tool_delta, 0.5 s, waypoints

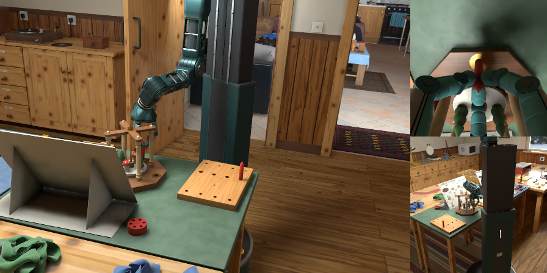R -205 630 1420, -2 100 -5, 68 -3 -74, 8, tips 0 -12 151, 11 6 151, -11 6 151. Base. Camera 1502, 2 38 92, 100 -5 0

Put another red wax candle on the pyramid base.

R500500505500500500507t500497501i503502500m496502501 B500500500
